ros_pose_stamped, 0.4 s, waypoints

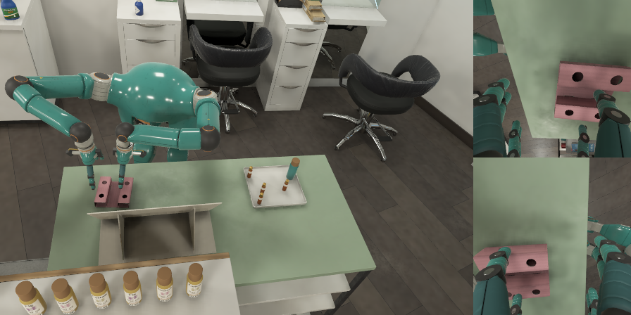R 426 -156 57, -8 6 -99, -98 -17 7, 126, tips 0 -75 146, 12 74 147, -12 74 147. L 409 -50 65, -4 -13 -99, 98 16 -6, 126, tips 0 75 145, 12 -74 147, -12 -74 146. Base. Camera 1370 345 1265, -69 4 -73, -9 99 13
right_pose: {position: {x: 0.4264, y: -0.1565, z: 0.0567}, orientation: {x: 0.763, y: -0.644, z: -0.052, w: 0.003}}
right_gripper: {position: 0.1261}
right_thumb: {thumb_x: 0.0000, thumb_y: -0.0747, thumb_z: 0.1457}
right_index: {index_x: 0.0115, index_y: 0.0736, index_z: 0.1469}
right_middle: {middle_x: -0.0115, middle_y: 0.0736, middle_z: 0.1470}
left_pose: {position: {x: 0.4089, y: -0.0502, z: 0.0654}, orientation: {x: 0.644, y: 0.762, z: -0.063, w: 0.029}}
left_gripper: {position: 0.1261}
left_thumb: {thumb_x: 0.0000, thumb_y: 0.0747, thumb_z: 0.1454}
left_index: {index_x: 0.0115, index_y: -0.0739, index_z: 0.1468}
left_middle: {middle_x: -0.0115, middle_y: -0.0737, middle_z: 0.1465}
base: {forward: 0.0000, left: 0.0000, turn_left: 0.000}

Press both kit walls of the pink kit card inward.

right_pose: {position: {x: 0.4271, y: -0.1596, z: 0.0379}, orientation: {x: 0.763, y: -0.644, z: -0.051, w: 0.003}}
right_thumb: {thumb_x: 0.0000, thumb_y: -0.0749, thumb_z: 0.1461}
right_index: {index_x: 0.0115, index_y: 0.0729, index_z: 0.1469}
right_middle: {middle_x: -0.0115, middle_y: 0.0735, middle_z: 0.1471}
left_pose: {position: {x: 0.3999, y: 0.0011, z: 0.0548}, orientation: {x: 0.645, y: 0.763, z: -0.052, w: 0.010}}
left_thumb: {thumb_x: 0.0000, thumb_y: 0.0751, thumb_z: 0.1459}
left_index: {index_x: 0.0115, index_y: -0.0737, index_z: 0.1469}
left_middle: {middle_x: -0.0115, middle_y: -0.0733, middle_z: 0.1466}
base: {forward: -0.0001, left: 0.0001, turn_left: 0.000}
